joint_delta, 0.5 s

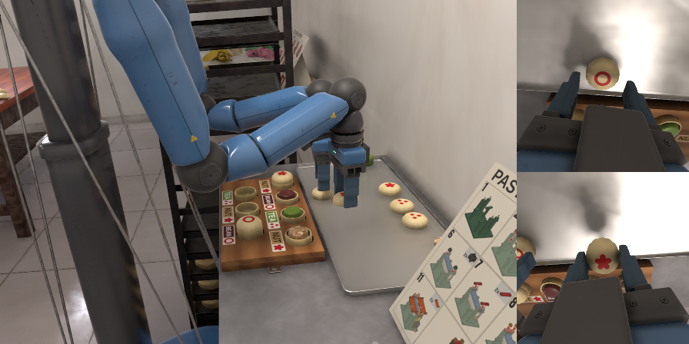R joints -20 8 102 0 -111 13, 453 -75 90, 0 0 -100, 13 -99 0, 47. L joints -18 3 102 0 -105 13, 435 99 50, 0 0 -100, -9 -100 0, 65. Torso joints 745. Base. Camera 242 -934 544, 3 91 -40, 100 -6 -7

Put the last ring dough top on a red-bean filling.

R500500499500501500497 L499493453499558500494 B500500500
